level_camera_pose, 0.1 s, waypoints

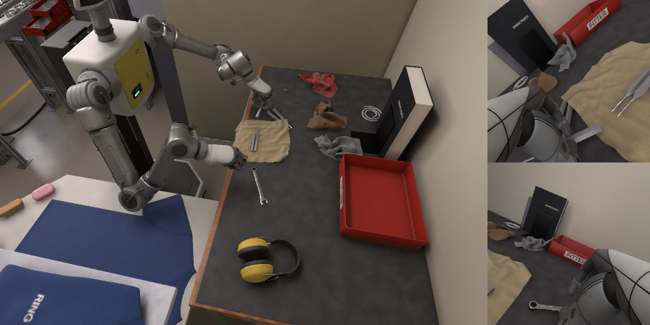R -32 798 627, 36 91 19, 93 -33 -19, 8, tips 17 34 123, 18 69 124, 7 47 80, -11 44 71. L 72 856 997, 0 100 0, -93 0 38, 0, tips 18 -39 122, 19 -61 124, 7 -49 68, -11 -47 61. Base. Camera 1820, -1 78 62, 100 1 0
R492699407536591519593467481008t500500500i500500500m500500500r500500500 L518714499500600500407500538000t500500500i500500500m500500500r500500500 B500500500

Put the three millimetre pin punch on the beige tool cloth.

R492700407536591519593468482008m500501500 L517713485500600500406500533000t500492497i501508496 B501499500
